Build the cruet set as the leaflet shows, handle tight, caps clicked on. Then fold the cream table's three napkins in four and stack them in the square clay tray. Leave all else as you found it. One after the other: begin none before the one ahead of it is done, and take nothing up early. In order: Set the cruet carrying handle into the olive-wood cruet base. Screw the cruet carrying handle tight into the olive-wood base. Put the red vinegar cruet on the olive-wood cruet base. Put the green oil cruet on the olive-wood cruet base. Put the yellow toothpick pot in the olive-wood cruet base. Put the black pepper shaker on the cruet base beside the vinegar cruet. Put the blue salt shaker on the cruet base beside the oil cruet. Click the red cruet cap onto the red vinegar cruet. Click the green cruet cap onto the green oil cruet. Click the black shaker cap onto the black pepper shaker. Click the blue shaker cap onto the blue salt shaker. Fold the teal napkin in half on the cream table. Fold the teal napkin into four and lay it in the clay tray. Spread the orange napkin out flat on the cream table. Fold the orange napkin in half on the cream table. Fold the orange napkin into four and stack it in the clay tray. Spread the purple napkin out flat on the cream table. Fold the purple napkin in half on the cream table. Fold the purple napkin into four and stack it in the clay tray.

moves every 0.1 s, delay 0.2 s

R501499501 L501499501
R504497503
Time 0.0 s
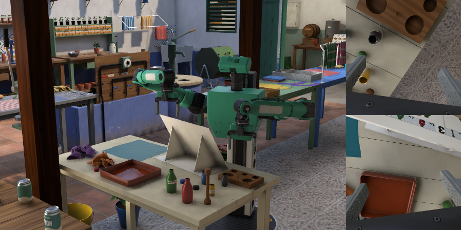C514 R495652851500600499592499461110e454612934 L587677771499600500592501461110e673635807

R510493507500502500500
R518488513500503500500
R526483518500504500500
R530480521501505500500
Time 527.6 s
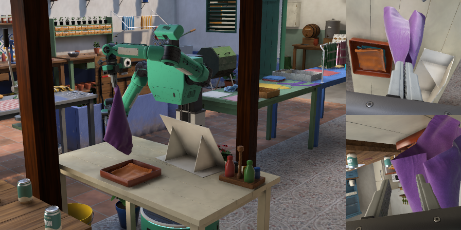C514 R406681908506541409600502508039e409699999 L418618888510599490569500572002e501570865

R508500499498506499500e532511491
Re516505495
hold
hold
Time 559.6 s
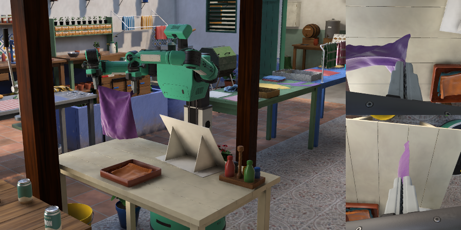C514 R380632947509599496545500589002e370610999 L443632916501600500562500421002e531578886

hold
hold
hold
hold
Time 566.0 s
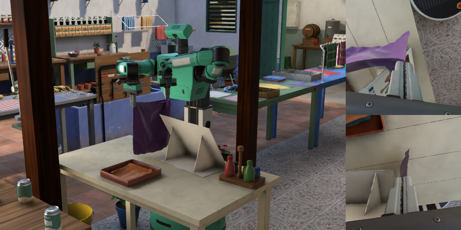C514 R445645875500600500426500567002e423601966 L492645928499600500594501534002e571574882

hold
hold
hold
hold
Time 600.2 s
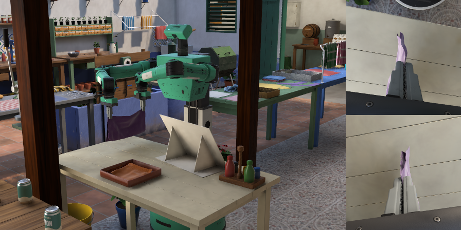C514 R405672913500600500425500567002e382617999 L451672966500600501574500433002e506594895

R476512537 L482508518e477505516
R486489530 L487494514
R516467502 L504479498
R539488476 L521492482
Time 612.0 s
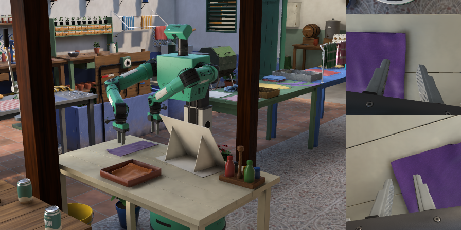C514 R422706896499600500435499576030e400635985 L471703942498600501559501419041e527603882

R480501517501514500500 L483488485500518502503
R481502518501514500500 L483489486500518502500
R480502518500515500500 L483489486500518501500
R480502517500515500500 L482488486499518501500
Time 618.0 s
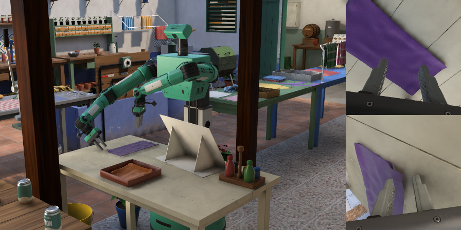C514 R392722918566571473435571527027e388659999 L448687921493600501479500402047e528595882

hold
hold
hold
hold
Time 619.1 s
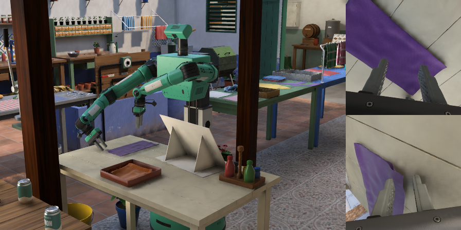C514 R393722918565571473434571527027e388659999 L448687921493600501479500402047e528595882

R507500498
R508500498
R508500498
R507500498
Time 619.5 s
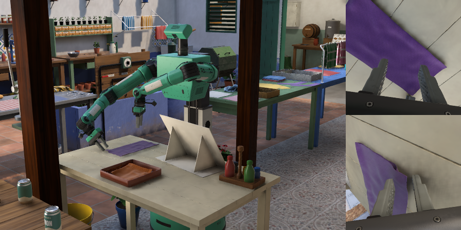C514 R395722917565571474434570526027e389659999 L448687921493600501479500402047e528595882

R506500499
R505500499
R504500500
hold
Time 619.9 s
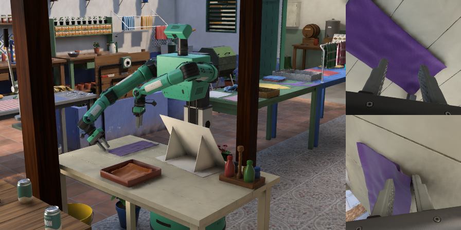C514 R397722916565571474434570526027e389659999 L448687921493600501479500402047e528595882

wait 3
R502499500
R502497500
R502494500
R501492501
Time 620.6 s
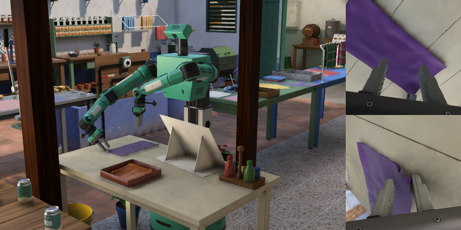C514 R398722916565571474434570526027e389659999 L448687921493600501479500402047e528595882

R501493501
R503495500
R505499499
R506502498
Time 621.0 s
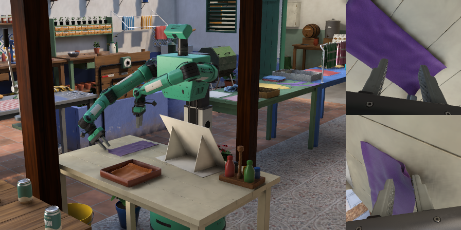C514 R398720916566571474434571526027e388659999 L448687921493600501479500402047e528595882

R507504498
R506503499
R504503500500501500500
R503501500
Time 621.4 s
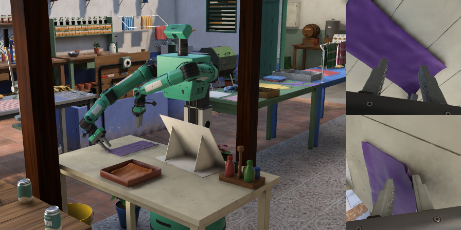C514 R400721915566571474434571526027e389659999 L448687921493600501479500402047e528595882

hold
R502499500
hold
hold
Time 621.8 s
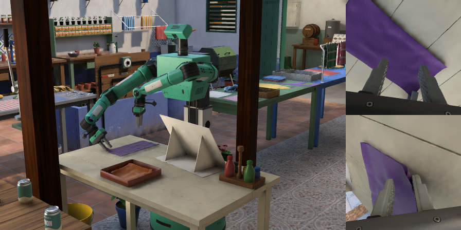C514 R401722914566571474435571527027e389660999 L448687921493600501479500402047e528595882

hold
R500498502500500500485
R498498502500499500473
R497498502
R498498501
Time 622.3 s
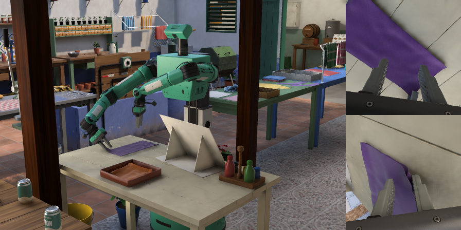C514 R401722915566571474435571527020e389660999 L448687921493600501479500402047e528595882

R499498501
hold
hold
R501499501
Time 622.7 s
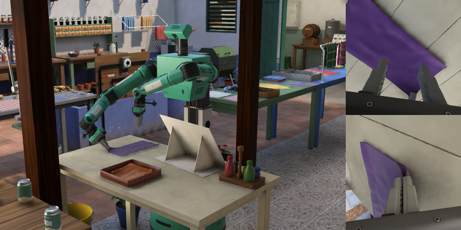C514 R400722915566571474434571526002e389660999 L448687921493600501479500402047e528595882

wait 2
R502497501
R503494500
R504491500
R505489500499501500500
R506489500
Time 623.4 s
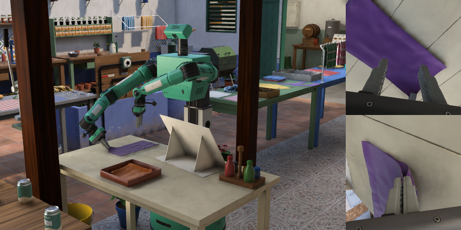C514 R401721915566571474434571526002e389659999 L448687921493600501479500402047e528595882

R507489499
R508488499
R509489499
R509490500
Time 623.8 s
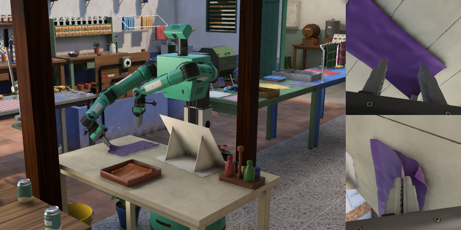C514 R403716914566570473435571526002e387658999 L448687921493600501479500402047e528595882

R510490500
R509491500
R509492500
R507494500
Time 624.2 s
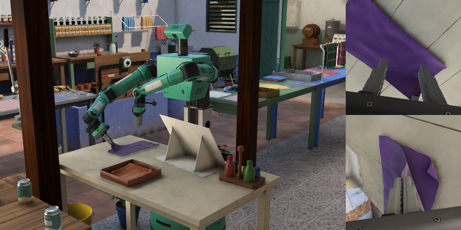C514 R406712914566570473435571526002e386657999 L448687921493600501479500402047e528595882

R505496500
R503498501
R502498501
hold
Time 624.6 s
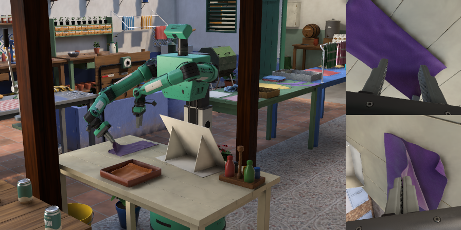C514 R408711914566570473435571526002e386657999 L448687921493600501479500402047e528595882

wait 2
R501501500501499501500
R501503500501498502500
R500505500501497503500
R499507500501497504500
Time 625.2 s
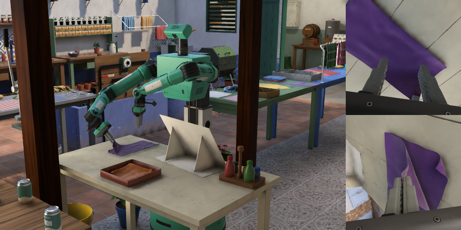C514 R409711914566571474434571526002e386657999 L448687921493600501479500402047e528595882

R499508500502496505500
R500509500502496505500
R500508500502496505500
R500507500501497504500
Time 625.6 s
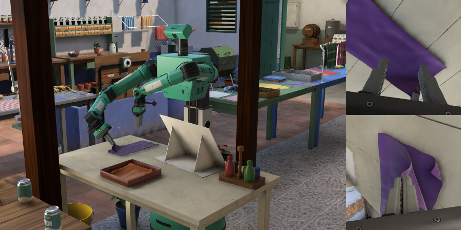C514 R408714914563574478430567524002e387656999 L448687921493600501479500402047e528595882

R500505500501497503500
R500504500501498502500
R501501500
hold
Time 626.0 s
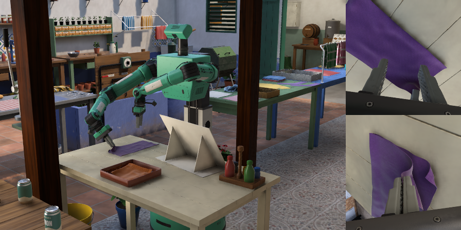C514 R408717913560578483425562522002e388656999 L448687921493600501479500402047e528595882

hold
R500500501
R500501501
R499503501
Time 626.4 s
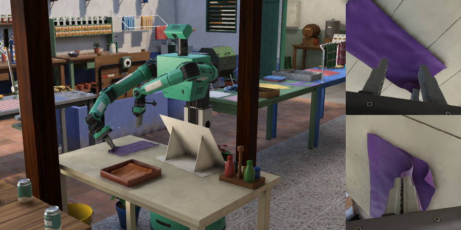C514 R408718913559579483424562522002e388656999 L448687921493600501479500402047e528595882

R498504501
R497505502
R497505502
R497504502499500501500
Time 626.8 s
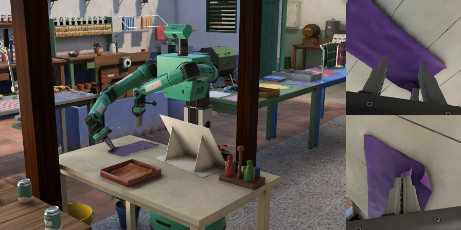C514 R407720913559579484424562522002e389656999 L448687921493600501479500402047e528595882

R496503501
R495502502
R494502502
R495501502
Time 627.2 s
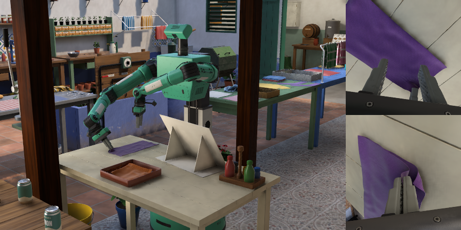C514 R405722914559579483424561521002e389657999 L448687921493600501479500402047e528595882

R496500502
R497500502
R497499501
R499499501
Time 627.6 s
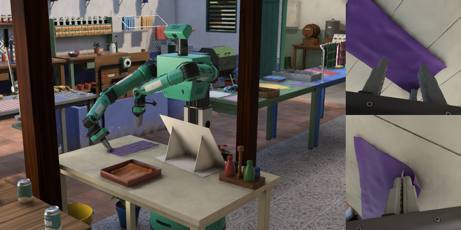C514 R403723914559579483424561521002e389657999 L448687921493600501479500402047e528595882

hold
hold
R500499501
R499500501
R498500501
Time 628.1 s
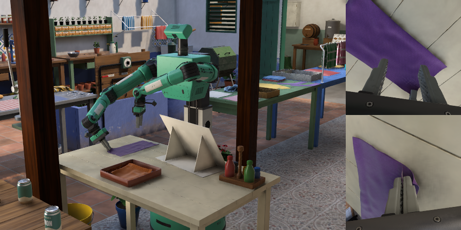C514 R402723914559579483424561521002e389657999 L448687921493600501479500402047e528595882

R497501501500500499500
R496501502
R497501502500500498500
R498500502499500496500
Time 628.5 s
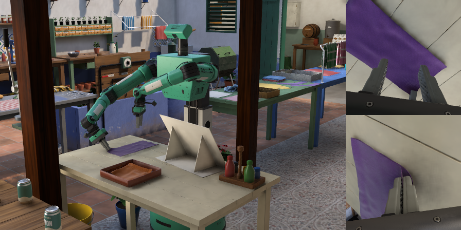C514 R400724915560578483425562521002e390657999 L448687921493600501479500402047e528595882

R498499502498500494500
R498499501498500494500
R498499501498500494500
R499500502498500495500
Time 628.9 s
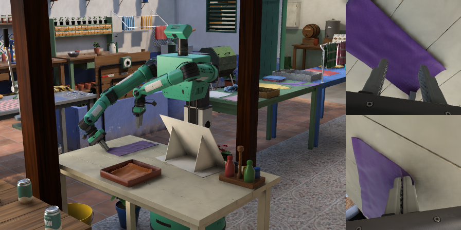C514 R399724915564574482429567521002e391658999 L448687921493600501479500402047e528595882

R499501502499500496500
R500501501
R501501501
hold
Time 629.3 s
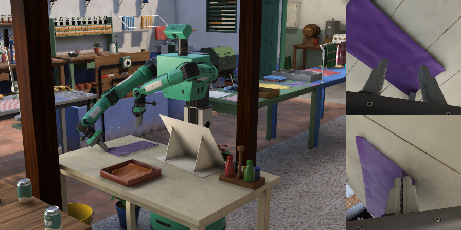C514 R398724915570569481434572519002e392659999 L448687921493600501479500402047e528595882

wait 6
R501499501500500501500
R501497501500500502512
R502495500
R503494500499500500514
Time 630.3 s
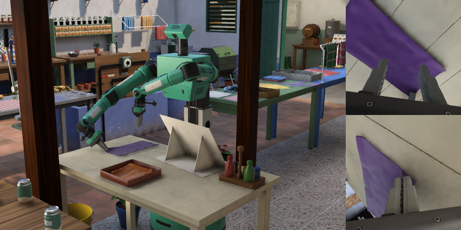C514 R398724915570569481433572519002e393659999 L448687921493600501479500402047e528595882

R502497501
hold
R499497502
R496496503
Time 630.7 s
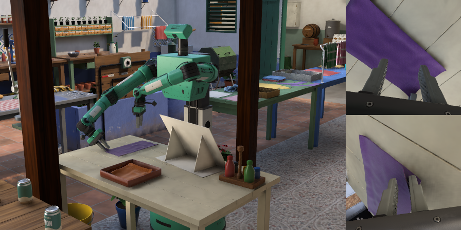C514 R398723915569570480433572519017e392659999 L448687921493600501479500402047e528595882

R494496503
R493496503500500500503
R491495503
R490494504500500501505
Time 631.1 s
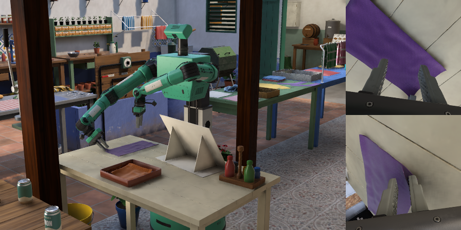C514 R397722916569570480433572519018e391658999 L448687921493600501479500402047e528595882

R491491504
R493489504500500500504
R496487502
R498488501
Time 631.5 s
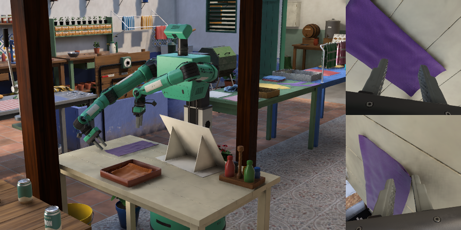C514 R392720917569570480433571519026e390657999 L448687921493600501479500402047e528595882

R500492501
hold
hold
hold
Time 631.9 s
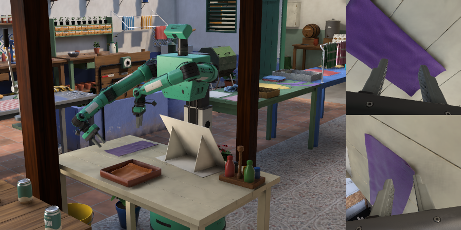C514 R391716917569570480433572519030e389655999 L448687921493600501479500402047e528595882

Le497495502
Le492482507
Le488473512
Le487471514
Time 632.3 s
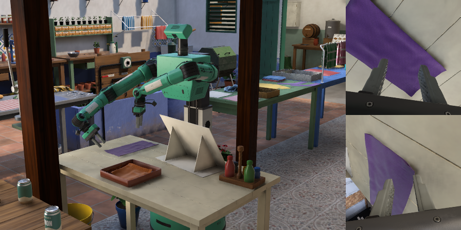C514 R391716917569570480433572519030e389655999 L448687921493600501479500402047e528594883

Le488474514
hold
hold
hold
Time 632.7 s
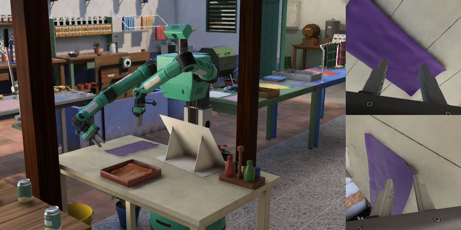C514 R391716917569570480433572519030e389655999 L448687922493600501479500402047e523582888

R502497502502503501500 L501501500500501500500
R504495504503507502503 L501502500500502500500
R505494506505510502500 L501504501500503500500
R507493507506513502503 L501505501500503500500
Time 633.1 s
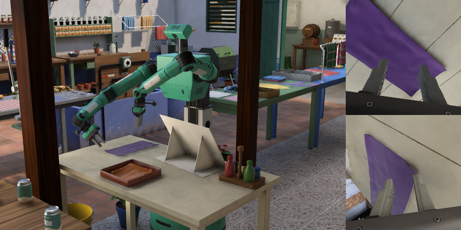C514 R391715918568571479433571522030e388655999 L448688921493600501478500402047e522581889

R508492508507515503500 L500506500500504500500
R508491509507516503500 L500507500500505500500
R508490508507517503500 L500507500500505500500e496506500
R508491509507517503504 L501507500500504500500
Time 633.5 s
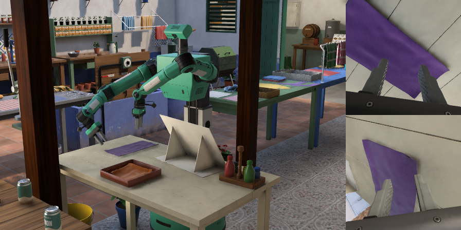C514 R393713920560575473436565541034e383654999 L447690921494600502473500404047e522583888

R508491509507516503500 L501507500500504500500
R508492508508516503500 L501507500500505500500
R509494508508516503500 L500507500500505501500
R509495508507516503500 L500507500500505501500
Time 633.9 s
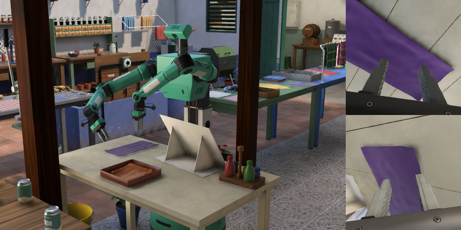C514 R396710924550581468446558561038e379651999 L447693921494600502467500406047e521586888

R509495508507516502500 L501507500500505500500
R510495508508516501503 L501507501500505500500e499513497
R511497508508517500500 L500507500500504500500e499514497
R512498507508517499500 L501507500500504500500
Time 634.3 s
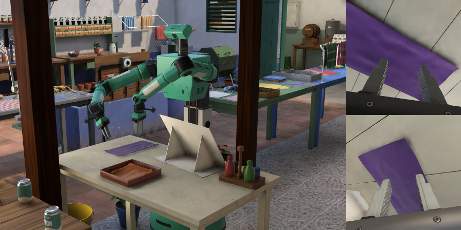C514 R399708927539586466461549578038e376647999 L447697921494600503460500408047e520588888

R512499507508516499500 L501507500500504500500
R512499507507516498500 L500506500500505501500
R513500507507517498500 L500507500500505501500
R514502507508517498503 L501507500500505500500
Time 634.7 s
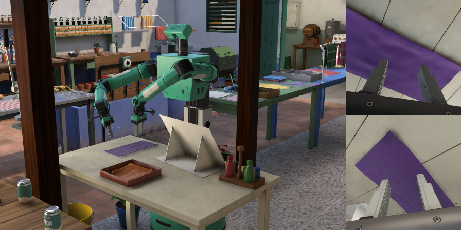C514 R404707930532589468481539590041e375645999 L446700921494600503455500411047e520592887

R514502507508516498500 L501507500500504500500
R514502506507516498500 L500506500500504500500
R514502507507516499500 L500507500500505500500
R514502507508517499500 L500507501500505500500
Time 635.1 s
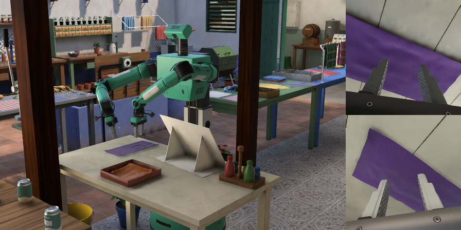C514 R409708933527592470505530595044e375645999 L446703921494600504449500414047e519595886

R514502507508517498500 L501507501500505500500
R515502506507516498500 L501507500500504500500
R514503507507516498500e501500493 L500507500500504500500
R514502507508517498500 L500507500500505501500
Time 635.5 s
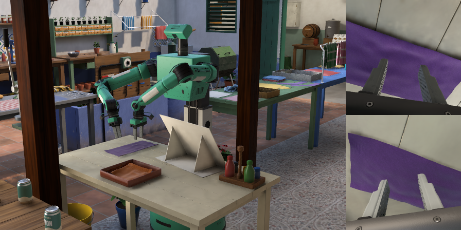C514 R414710936522594474529519594044e375645999 L446706921495600504443500418047e518598886

R514502507508517498500 L500507500500505501500
R515502507507516499500 L501506500500504500500e499512499
R514502506507515499500 L500506500500504500500e502516497
R512502506506513498503 L501505500500504500500e503515497
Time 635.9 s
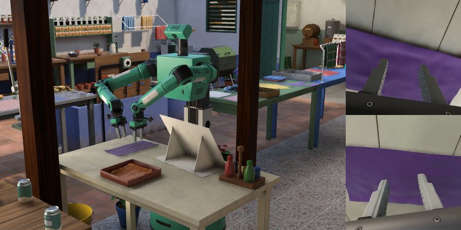C514 R420711938519596479551508585044e376646999 L445710921495600505437500422047e518601886

R509501504505510499500 L501505500500503500500e502512498
R507500503503507499500 L500502501500502500500e501506499
R504499502 L501501501
hold
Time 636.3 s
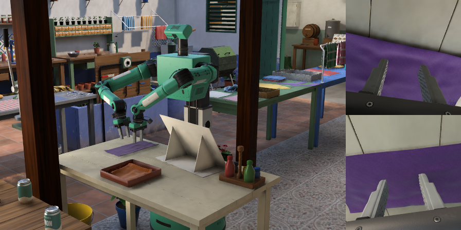C514 R424712940518597484566501575047e377647999 L445712921495600505434501425047e519606885

L501499500
hold
hold
hold
